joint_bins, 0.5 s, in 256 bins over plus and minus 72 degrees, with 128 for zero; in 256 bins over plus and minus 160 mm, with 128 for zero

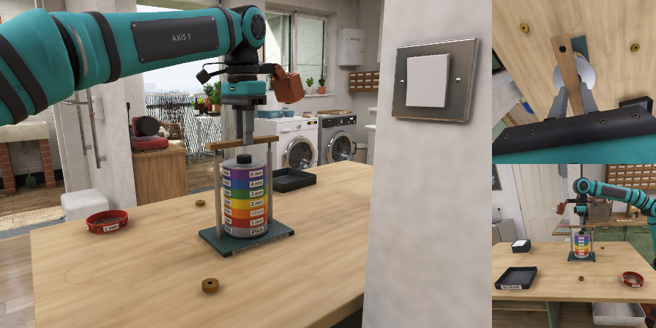R joints 1 25 54 0 101 20, 883 -17 233, 0 0 -100, 37 93 0, 25. Base. Camera 324 -435 342, 78 58 -23, 59 -81 -2

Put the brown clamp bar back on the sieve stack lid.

128 127 131 128 126 128 0 128 128 128
